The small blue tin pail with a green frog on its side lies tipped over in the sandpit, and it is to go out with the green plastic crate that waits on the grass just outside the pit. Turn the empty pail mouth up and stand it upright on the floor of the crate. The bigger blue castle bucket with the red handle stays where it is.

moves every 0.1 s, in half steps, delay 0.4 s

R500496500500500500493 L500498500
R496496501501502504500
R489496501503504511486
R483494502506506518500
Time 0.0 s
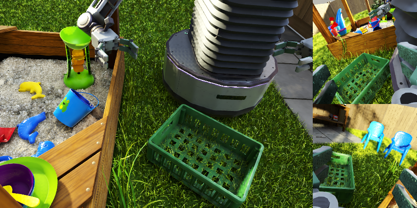C543 R480596404564513425424496435112e497516492 L631589417407524473474506596112e681519516

R479492501506510524494
R475492502509512531500
R472492503510514534493 L501498502
R468490502509514535500
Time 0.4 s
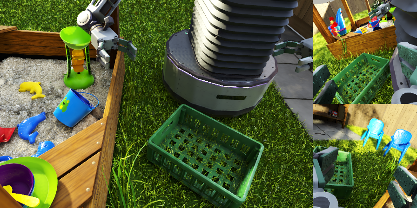C543 R478596404562518424424493436098e498516495 L631589417407524473474506596112e681519516

R470492503508514535493
R471492501508514535500
R469492500509514535493
R468492502510514534500
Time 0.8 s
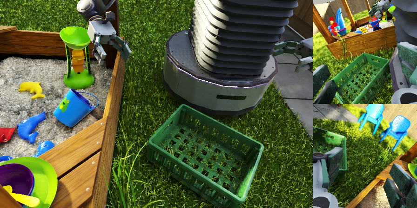C543 R473595404550535421421480442085e499515507 L631589417407524473474506596112e681519516

R470494503510514534493
R470492503509514535500
R470490503509514535493e490478532
R470492503509514535500
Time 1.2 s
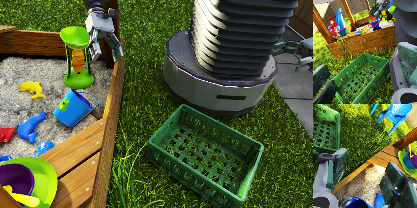C543 R466594404531551420423464447071e502512517 L631589417407524473474506596112e681519516

R468492502511514536500
R471490501509514531493e477478517
R477490500506510526500e506498508
R481492503506508524500e550526498
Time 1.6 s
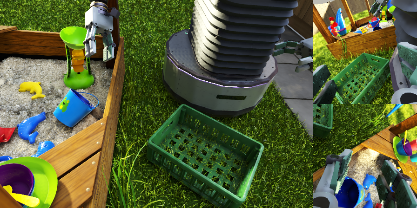C543 R460593404509562422429449452057e501508524 L631589417407524473474506596112e681519516

R479492503508510525500e588546486
R474492504510512527500e599550476
R474494504509512529500
R476494504507512529500
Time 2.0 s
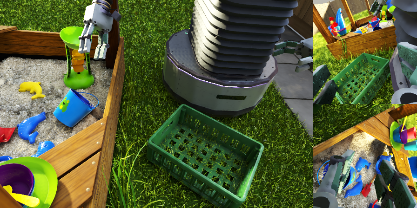C543 R454592404489566426437437454050e498505527 L631589417407524473474506596112e681519516

R479492503508510527500
R483494502506508518500
R489496503505506512500
R493498502502504507500
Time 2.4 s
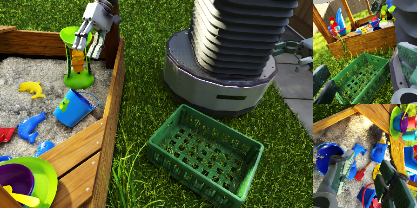C543 R449590405470566431447429455050e516514523 L631589417407524473473506596112e681519516

hold
hold
hold
hold
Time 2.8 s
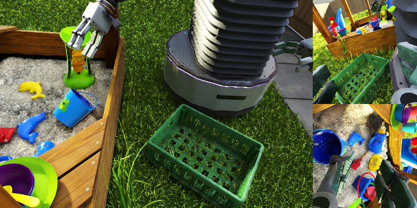C543 R446590405459564435453424454050e527518518 L631589417407524473474506596112e681519516

R501496502
R502494500
R500494500
hold
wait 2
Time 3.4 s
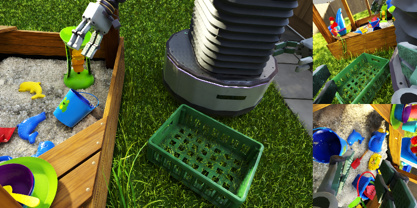C543 R446590405458564436453424455050e528518517 L631589417407524473474506596112e681519516

hold
R501506502e500508502 L500506500e500510500
R501520502e500524502 L500522500e500524500
R501538502e500540500 L500538500e500540498
R500548500e499546498 L502548500e499546496
R500552500e497546497 L502552500e497548495
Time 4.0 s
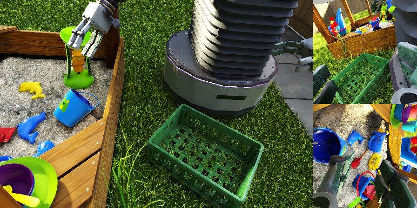C543 R446589405458564436453424455050e528519517 L631589417407524473474506596112e681519516

R500548500e499544498 L500548502e499546498
R500540500e500544500 L500542500e500544500
R500538500e500544500 L500540500e500544500
R500540502e500544500 L500540500e500544500
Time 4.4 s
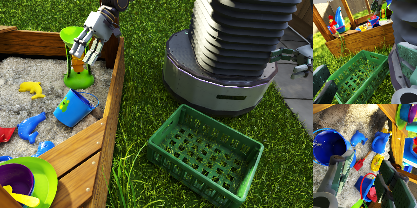C543 R446599405458564436453424455050e528525517 L631599417407524473474506596112e681526515

R500540502e500544500 L500540502e500544500
R500536500e500542500 L502538500e501542502
R502532500e501542502 L502534500e501540504
R502522500e503536503 L500522500e502534507
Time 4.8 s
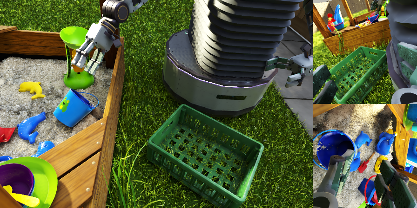C543 R446608405458564436453424455050e527535517 L631608417407524473474506596112e680535515

Re503520503
hold
hold
hold
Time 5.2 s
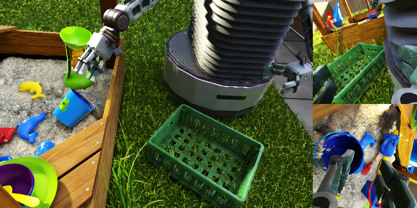C543 R446616405458564435453424455050e528543517 L631616417407524473473506596112e680544515

R500498500
R495502497
R480518489
R465534476
R454550463
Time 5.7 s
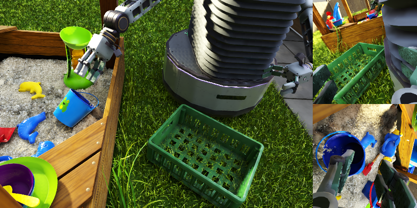C543 R446617405458564436453424455050e528546517 L631617417407524473474506596112e681547516

R454554455500500500485
R459552452
R470542455
R480530466
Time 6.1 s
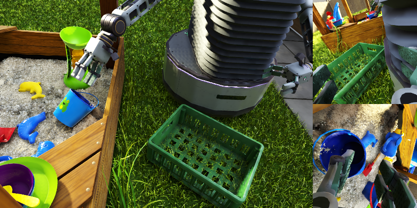C543 R442621402458564435453424455050e523547514 L631617417407524473474506596112e681547516

R488518481
R494506492
hold
hold
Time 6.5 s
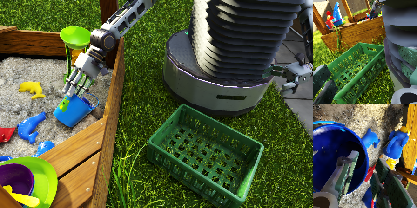C543 R433632393458564435453424455035e512548500 L631617417407524473474506596112e681547516

R500496500500500500466
hold
hold
hold
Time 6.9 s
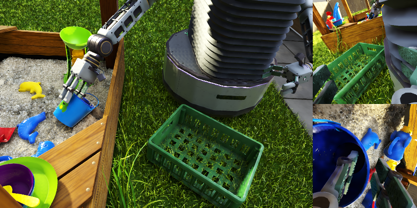C543 R431635390458564436453424455035e510548496 L631617417407524473474506596112e681547516

hold
hold
hold
hold
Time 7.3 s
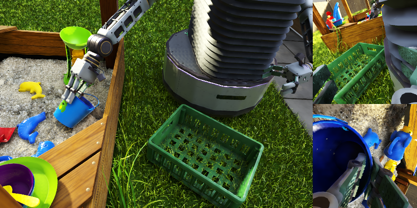C543 R431635390458564436453424455010e510548496 L631617417407524473474506596112e681547516

R504474501
R506448501503498495500e508498525
R504418501512498486500e489490536
R501400502520500480500e473486532
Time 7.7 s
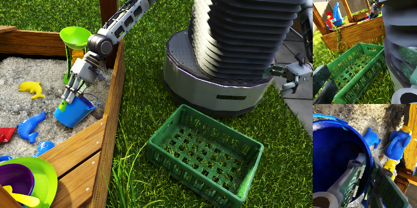C543 R431635390458564436454424455009e510548496 L631617417407524473474506596112e681547516

R504390501522500477500e466486518
R508388500523500475500e462486505
R511394499523500475500e456486493
R511398497522500477500e455486484
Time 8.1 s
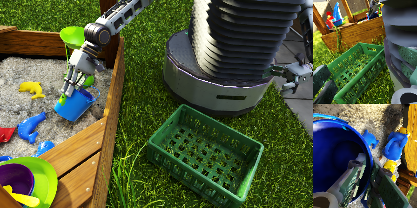C543 R432624390463570439449430450009e511548501 L631617417407524473474506596112e681547516

R511416497519500482500e459488481
R509438498514500487500e471490484
R506466500e484494490
R502484499
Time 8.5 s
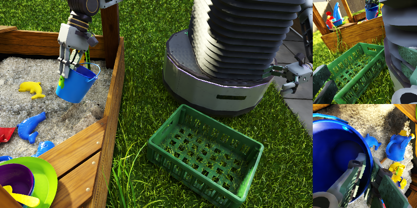C543 R434602390476585452438449440009e504545503 L631617417407524473474506596112e681547516

hold
hold
R526496494
R554496489500500498500
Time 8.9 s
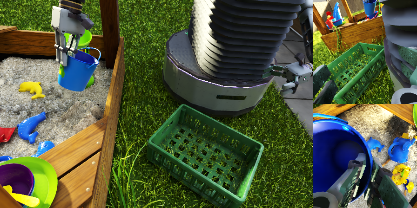C543 R436592390483590459435459436009e498543500 L631617417407524473474506596112e681547516

R583496482500504498500
R599498478501506496500e542516498
R611502477502510490500e545518493
R614504476503514486500e552520484
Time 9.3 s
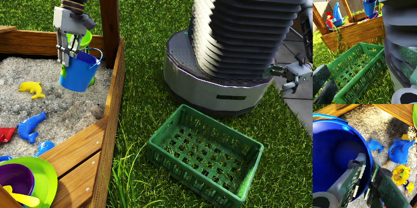C543 R439592389483590459435459436009e498543500 L631617417407524473474506596112e681547516

R616510476504518485500e557522478
R614514476504520483500e560518474
R616518476505522481500e563516471
R613520477505522481500e566514469
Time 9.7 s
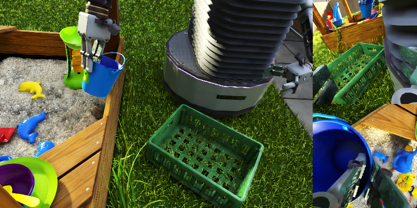C543 R460593385485591461429463440009e507547500 L631617417407524473474506596112e681547516

R611524479505522481500e565512471
R611530477505522481500e567508472
R609536478505522481500e565504471
R607540478505520481500e565502473
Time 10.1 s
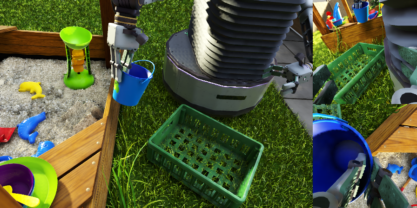C543 R484597380491594466417474450009e519551495 L631617417407524473474506596112e681546516

R606548480505520481500e549500478
R600552480504522483500e528500480
R596560481504522483500e508500484
R591564482505522481500e499500481
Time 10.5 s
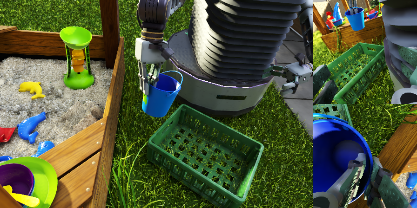C543 R507604375499596471408488463009e533552489 L631617417407524473473506596112e681546516

R585574483505520481500e502500476
R576580485504520483500e505500472
R569588487502516484500e504498468
R561594489501512488500e501496463
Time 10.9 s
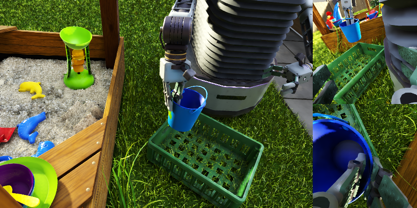C543 R527617370507596474402501478009e540553485 L631617417407524473473506596112e681547516

R546598491500508494500e503496457
R537600493e502494451
R526594496
R517586498
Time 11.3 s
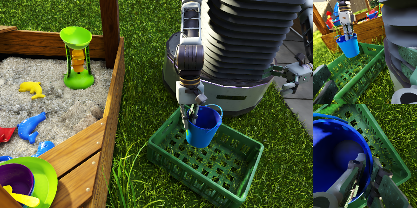C543 R543635367515596476401513491009e541552479 L631617417407524473474506596112e681547516

R508572500
R502554500500500498500
R498532501
R498520501
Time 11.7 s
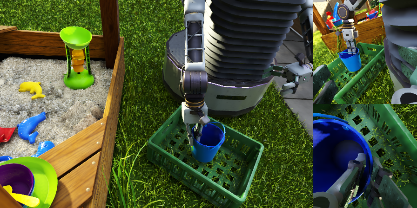C543 R551655365516596476401515494009e542551469 L631617417407524473474506596112e681546516

R500510502
hold
R499510504496500501500
hold
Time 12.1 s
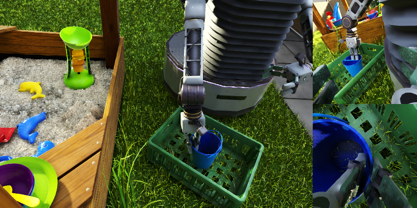C543 R552666365517596476401516494009e541549459 L631617417407524473474506596112e681546516

hold
R500498500500500500500
hold
hold
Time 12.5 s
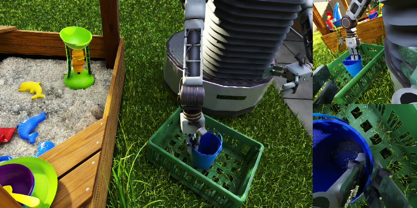C543 R551666365517596477402516494009e541548457 L631617417407524473474506596112e681546516

hold
R500496500
hold
hold
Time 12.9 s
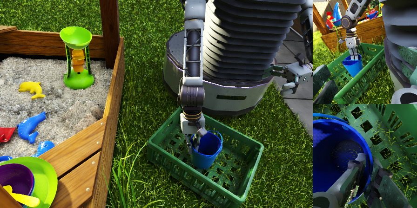C543 R552666365517596478402516494009e541548457 L631617417407524473473506596112e681547516

hold
hold
R500498500500500500527
hold
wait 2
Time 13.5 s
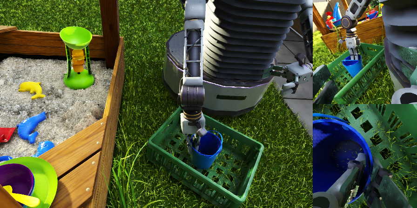C543 R552666365517596477402516494009e541548457 L631617417407524473474506596112e681546516

hold
hold
R498488501498500501508
R495472505495500503500
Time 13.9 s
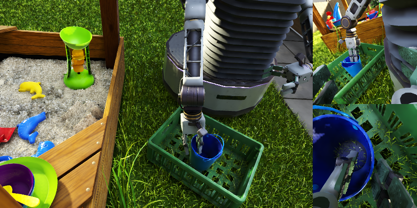C543 R552666365517596478401516494036e541548457 L631617417407524473474506596112e681546516

R494452507496500501540
R492432506498502500540
R491418504500502500540e496512555
R494410507500500500534e490510553
R496406509e494506548
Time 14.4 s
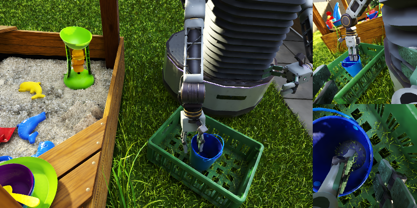C543 R551662365516596476401515493047e542549460 L631617417407524473474506596112e681546516

R496414509e500504539
R497434505
R499464504
R500484502
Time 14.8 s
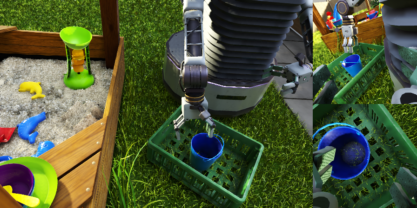C543 R549646367516596475401515494104e541552473 L631617417407524473474506596112e681547516

R500496500
hold
hold
hold
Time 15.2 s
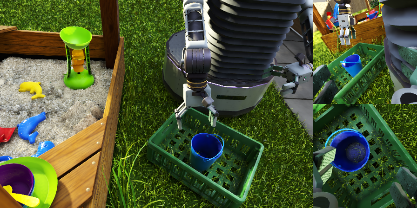C543 R549635368516596475401515494104e542552479 L631617417407524473473506596112e681547516

hold
hold
hold
hold
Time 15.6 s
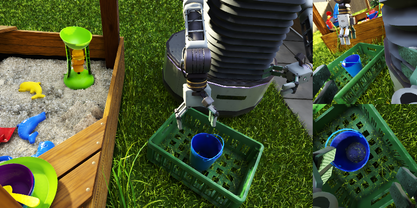C543 R549635368516596475401515494104e542552479 L631617417407524473474506596112e681547516

hold
hold
hold
hold
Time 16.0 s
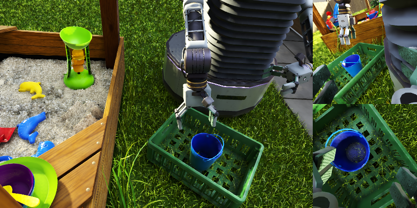C543 R549635368516596475401515494104e542552479 L631617417407524473474506596112e681546516

hold
hold
hold
hold
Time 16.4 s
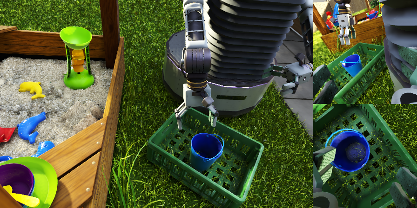C543 R549635368516596475401515494104e542552479 L631617417407524473474506596112e681546516

hold
hold
hold
hold
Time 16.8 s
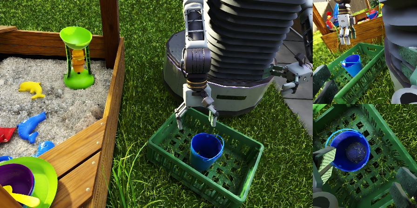C543 R549635368516596475401515494104e542552479 L631617417407524473474506596112e681546516

done
